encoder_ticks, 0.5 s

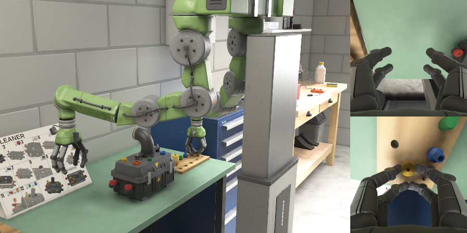R joints 36 13 28 42 150 99 99, 464 -473 812, 0 0 -100, 97 26 0, 20, tips 18 -18 146, 18 18 146, -18 7 142, -18 -6 142. L joints 19 -10 72 39 135 127 -154, 502 338 973, 0 -1 -100, 0 -100 1, 63, tips 19 39 147, 18 -40 147, -18 -40 146, -18 39 147. Torso joints 824. Base. Camera -584 1255 1480, 55 -80 -23, -82 -57 1
2455,2194,2362,2524,3753,3174,3173,20,18,-18,146,18,18,146,-18,7,142,-18,-6,142,2263,1938,2871,2490,3587,3496,293,63,19,39,147,18,-40,147,-18,-40,146,-18,39,147,824,0,0,2048

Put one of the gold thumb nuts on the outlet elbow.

2437,2112,2461,2590,3701,3286,3104,7,18,-13,144,18,10,143,-18,10,143,-18,-9,143,2264,1937,2872,2491,3587,3496,293,63,19,39,147,18,-40,147,-18,-40,146,-18,39,147,824,0,0,2048
